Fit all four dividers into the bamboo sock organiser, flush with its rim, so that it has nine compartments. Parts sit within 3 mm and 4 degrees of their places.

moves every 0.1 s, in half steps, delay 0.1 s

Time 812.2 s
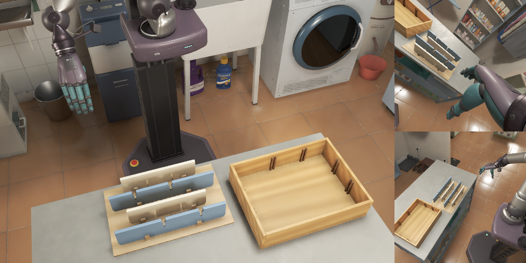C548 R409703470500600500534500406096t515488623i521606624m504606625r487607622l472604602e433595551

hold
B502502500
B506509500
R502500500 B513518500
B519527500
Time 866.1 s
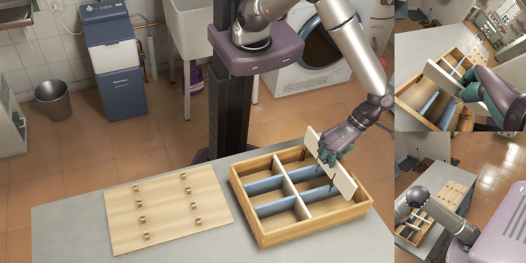C548 R594735426496600502411497455000t515539625i522553626m503553625r488551622l473552609e571620478

R498504500506504499500t500515495i498487495m501499499
R500508498508506499500
R500510498510508499500
R500512496510508499500
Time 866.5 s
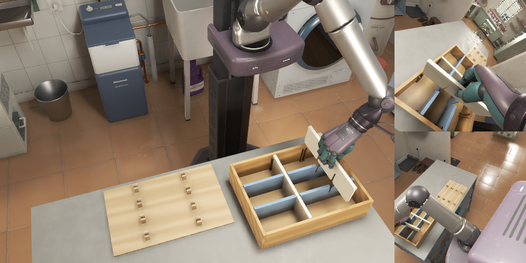C548 R594736426496600505410499457000t515538625i521553626m504553624r488551622l473552609e571621477

R498514498510508499500
R498522498
R496530500
R498534498
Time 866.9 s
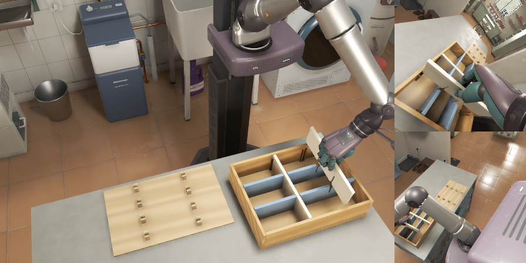C548 R594739425497599510408501461000t515538625i521553626m504553624r488551622l473552609e571625475

R498532498
R498530498498500498500
R498528502496500498500
R495528505492500497500e514510500
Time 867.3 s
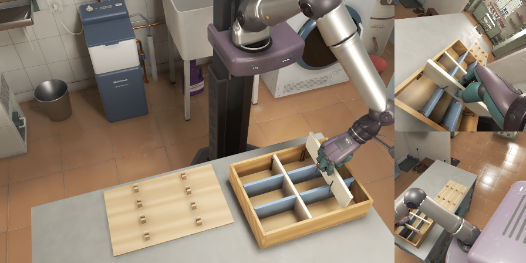C548 R594744425497599510408501461000t515538625i521553626m504553624r488551622l473552609e573628472

R495526507490500497500t501515495m500500501r500497499l499499500
R497518508492500497500
hold
R498502504t502515495m500498499l501498499
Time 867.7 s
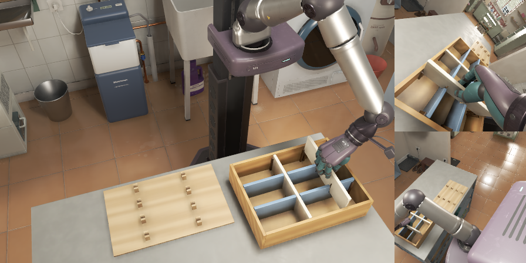C548 R594748425499600506408501461000t515538625i521553626m504553625r487550622l472551610e574629472

hold
hold
R496510501498500498500
R496524501496500498500
R496540501494500497500
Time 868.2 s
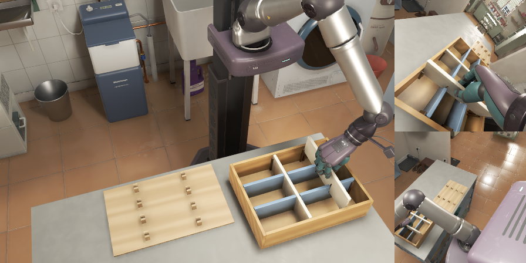C548 R594749426499600505408501461000t515538625i521553626m504553625r487550622l472551609e575630472

R496552501494500497500
R496554501
R496548501
R498536502t501515495m500500499r501497499
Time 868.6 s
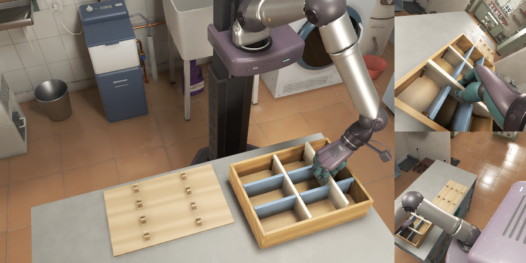C548 R594756426500600503408501461000t515538625i521553626m504553625r487550622l472551609e577633471

R498526502
hold
hold
hold
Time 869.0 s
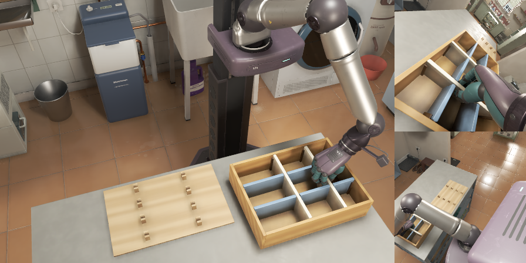C548 R594761426501600502408501461000t515538625i521552626m504553624r488549622l472551609e578637469

hold
Rt501508498i500494498r500499499l500499500
R498504502t501500500i500501500r500500501l501500500
Rt500498500i500502500m500502500r500502500l500503500
R498502502t500496500i500504500m500505500r500505500l499504500
Rt500491499i500512499m500511501r500514499l499512500
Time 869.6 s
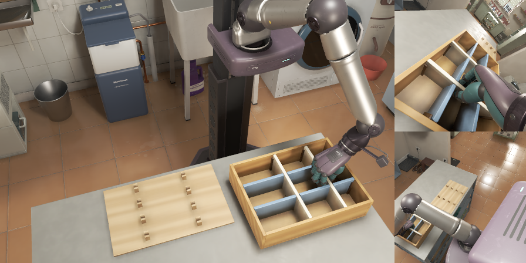C548 R594761425501600502408501461002t515536626i521554626m504553624r488550622l473551609e578637469

Rt500488499i500517500m500513502l500515500
Rt500492499i500511499m500509501r500509500l501510500
Rt500497500i500504500r500507500l501508500
R498496502i500499500m500501500
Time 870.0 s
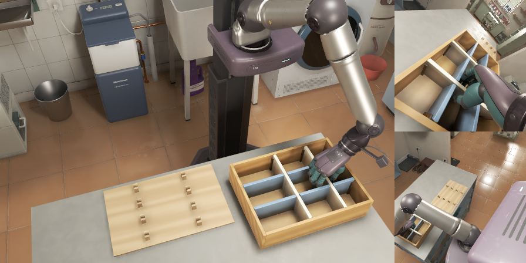C548 R594761426501600502408501461028t515525625i521569625m504567625r487565622l472566609e578637469

R498484502t500501500
R498468502
R498438502
R498410502
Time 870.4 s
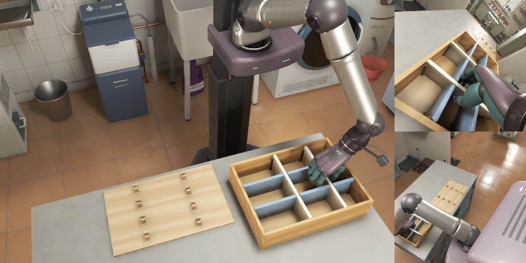C548 R594759426500600502408501461027t515526625i521568626m504567625r487569621l473570609e577634470

R498384502498500500500e473426541
R496368501e470420551
R498360502498500500500
R498362502498500502500
